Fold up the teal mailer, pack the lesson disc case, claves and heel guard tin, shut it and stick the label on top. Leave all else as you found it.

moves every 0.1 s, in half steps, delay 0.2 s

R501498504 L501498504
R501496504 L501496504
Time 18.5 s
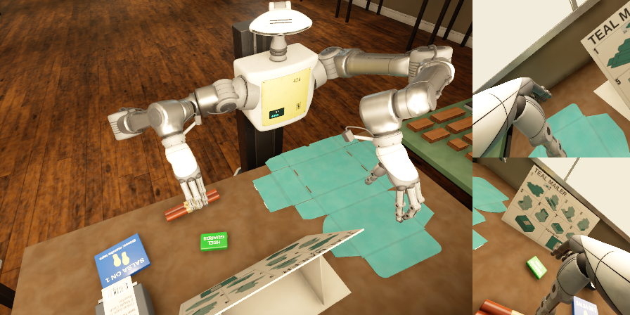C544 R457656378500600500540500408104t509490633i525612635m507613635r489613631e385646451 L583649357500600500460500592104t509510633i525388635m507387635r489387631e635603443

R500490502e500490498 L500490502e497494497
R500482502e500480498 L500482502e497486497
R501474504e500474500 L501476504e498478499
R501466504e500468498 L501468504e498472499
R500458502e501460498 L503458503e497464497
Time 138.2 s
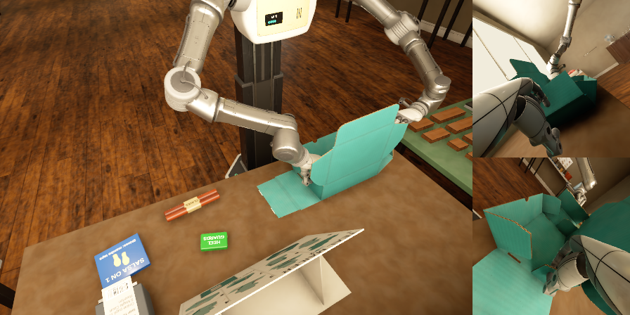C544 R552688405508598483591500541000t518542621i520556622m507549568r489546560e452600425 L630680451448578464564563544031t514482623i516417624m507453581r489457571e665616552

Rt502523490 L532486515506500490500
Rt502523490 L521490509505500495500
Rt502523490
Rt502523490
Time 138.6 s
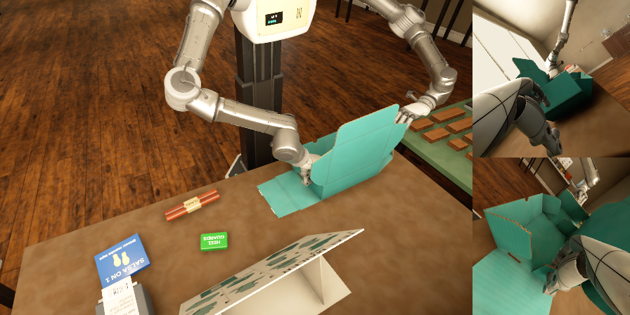C544 R553688405508598483591500541000t518542621i520556622m507549568r489546560e452600425 L637678455453582467567557546031t514482623i516417624m507453581r489457571e668611555

Rt502523490
Rt502523490
Rt502523490
Rt502523490
Rt502523490 L498498500
Rt502523490
Rt502523490
Rt502523490
Rt502523490
Rt502523490 L487480491504500493500t500497499i500503500
Rt502523490 L464446480510502483500t501495499i501505500e534440486
Rt502523490 L446424470515502476500e546410470
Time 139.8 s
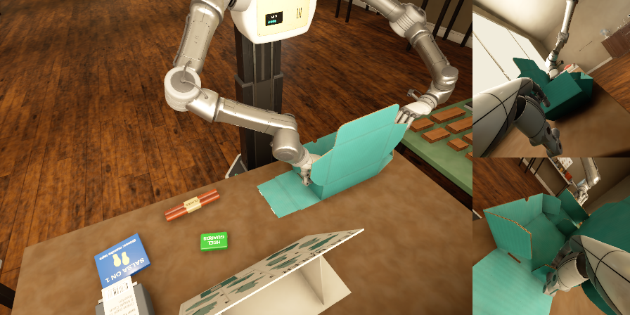C544 R553688405508598483591500541000t518542621i520556622m507549568r489546560e452600425 L637678455453582468568557547031t514482623i516417624m507453581r489457571e669609555

R496518501t502523490 L436420466518502473500e544400451
Rt502523490 L430430463518504471500i500501500e532404429
Rt502523490 L423446461517506469500t500501500i500502499
Rt502523490 L419464462519508469500t500497500i500505499m500500498r500500499
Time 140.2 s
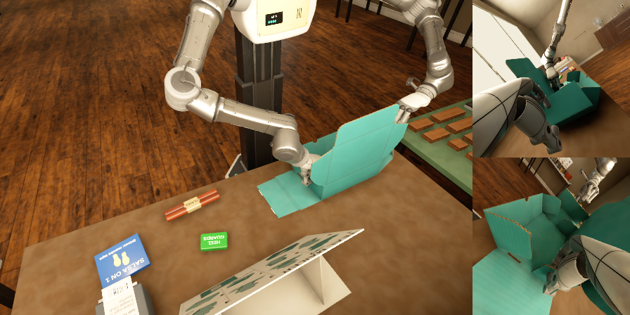C544 R552688405508598484591500541000t518542621i520556622m507549568r489546560e452600425 L626664448468592479577538551024t515477622i517422624m507453581r489457571e678589545

Rt502523490 L417478462519508469500t500499500i499500500m500500499r501500500
Rt502523490 L419502464519508469500r500500501
Rt502523490 L424528467517508467500m500500501r500500501
Rt502523490 L449552477513506470500i500499500
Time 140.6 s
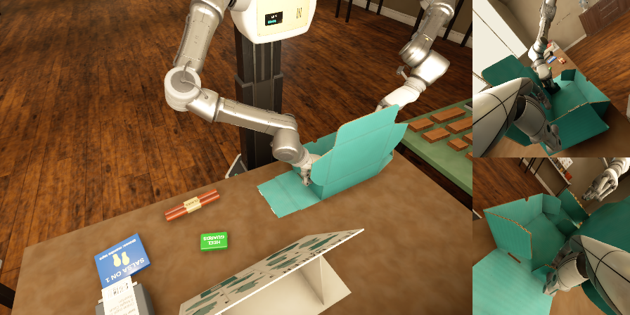C544 R553688405508598484591500541000t518542621i520556622m507549568r489546560e452600425 L610658441489599494586512550021t515476622i517425623m507453579r490457571e676581523

Rt502523490 L484572494509502477500
Rt502523490 L526570512505500486500
Rt502523490 L561544531503500495500
Rt502523490 L572520534
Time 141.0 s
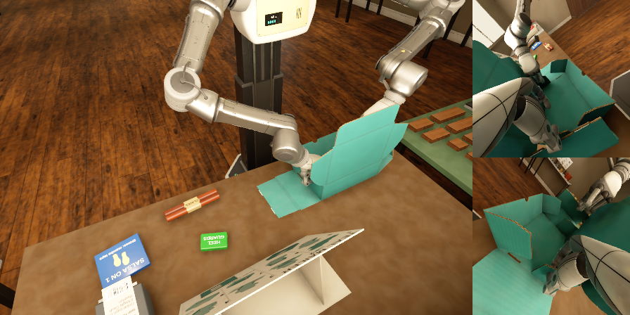C544 R552688405508598484591499542000t518542621i520556622m507549568r489546560e452600425 L603670438508600505588491547022t515476622i517423623m507453580r489457572e670588513

Rt502523490 L562510528
Rt502523490 L531506509494502499500
Rt502523490 L492502483486504501500
Rt502523490 L465500465478504501500
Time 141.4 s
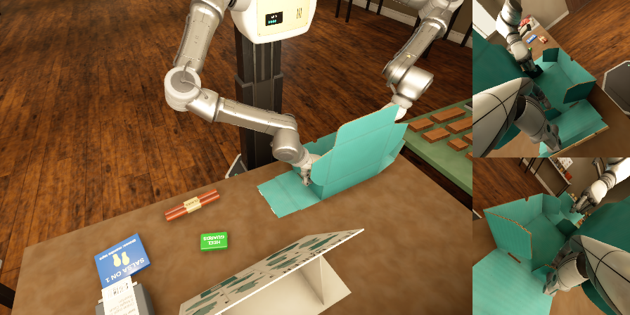C544 R553688405508598483591500541000t518542621i520556622m507549568r489546560e452600425 L616675444509599504588490546022t515476622i517423623m507453580r489457572e674586520

Rt502523490 L459504458476504502500
Rt502523490 L466514463480504501500
Rt502523490 L481530472486504501500
Rt502523490 L492540483
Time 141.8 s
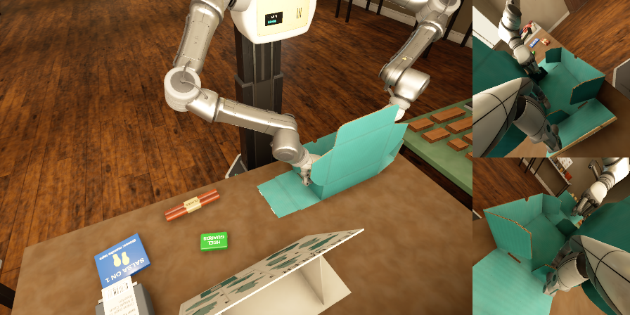C544 R552688405508598484591500541000t518542621i520556622m507549568r489546560e452600425 L610675436508599489590497544022t515476622i517423623m507453580r489457572e671592519

Rt502523490 L499538488
Rt502523490 L503532493
Rt502523490 L501526496
Rt502523490 L500516498
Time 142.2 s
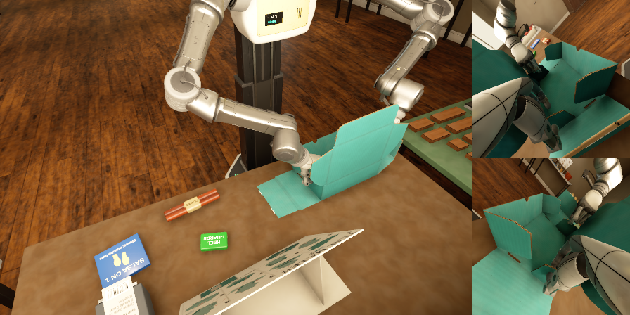C544 R553688405508598484591500541000t518542621i520556622m507549568r489546560e452600425 L609683432508599485590500543022t515476622i517423623m507453580r489457572e668597517

Rt502523490
Rt502523490
Rt502523490 L500500500
Rt502523490 L500500500
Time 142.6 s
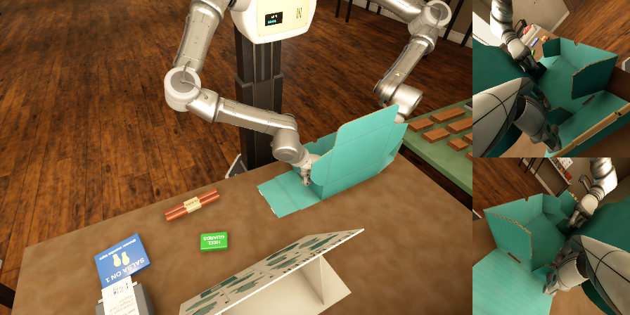C544 R552688405508598484591500541000t518542621i520556622m507549568r489546560e452600425 L609686432508599485590500543022t515476622i517423623m507453580r489457572e667598517

Rt502523490 Lt500497500i500503500
Rt502523490 Lt501495500i501505500
Rt502523490
Rt502523490 Lt501496500i501505500
Rt502523490 Lt500496500i500505500
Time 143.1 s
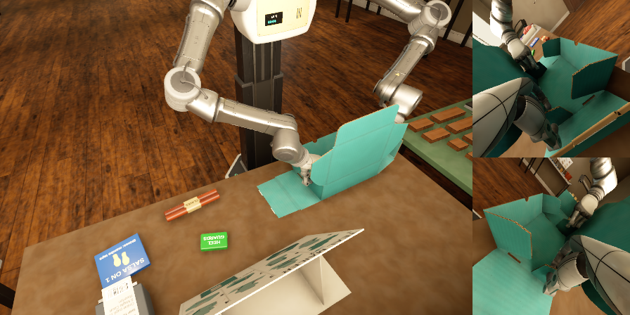C544 R552688405508598484591500541000t518542621i520556622m507549568r489546560e452600425 L609686432508599485590500543016t516472622i518427623m507453580r489457572e667598517

Rt502523490 Lt501496500i500505500
Rt502523490 Lt500496500i500505500
Rt502523490 Lt501496500i501505500
Rt502523490 Lt501496500i501505500
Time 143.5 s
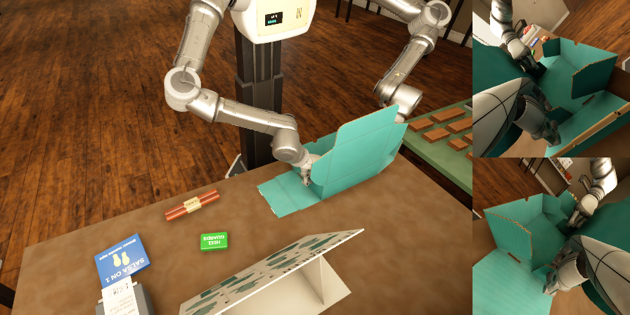C544 R552688405508598484591500541000t518542621i520556622m507549568r489546560e452600425 L609686432508599485590500543010t517468622i518432624m507453580r489457572e667598517

Rt502523490 Lt501496500i501505500
Rt502523490 Lt500496500i500505500
Rt502523490 Lt500496500i500505500
Rt502523490 Lt500496500i500505500
